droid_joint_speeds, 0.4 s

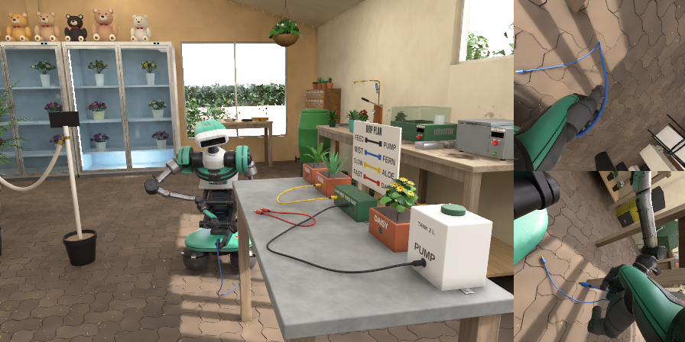R joints 78 46 -109 129 -1 -49 24, 366 -9 432, 38 -8 -92, 14 99 -3, 19, tips 17 23 107, 17 70 108, 6 43 75, -10 40 66, -21 39 60. L joints 29 17 -18 90 -116 65 -85, 531 31 419, 10 -99 -7, -12 -9 99, 0, tips 59 -99 79, 22 -55 81, 5 -55 86, -12 -52 87, -30 -53 78. Torso joints 12. Base. Camera 2640 440 1324, -98 -5 -21, -5 100 -2

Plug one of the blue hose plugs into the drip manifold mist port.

[0.06, -0.20, -0.13, -0.12, -0.12, 0.05, -0.16, 0.81, 0.000, 0.000, 0.000, 0.000, 0.000, 0.000, 0.000, 0.000, 0.000, 0.000, 0.000, 0.000, 0.000, 0.000, 0.000, 0.00, 0.00, 0.00, 0.00, 0.00, 0.00, 0.00, 1.00, 0.000, 0.000, 0.000, 0.000, 0.000, 0.000, 0.000, 0.000, 0.000, 0.000, 0.000, 0.000, 0.000, 0.000, 0.000, 0.000, 0.000, 0.000, 0.000]
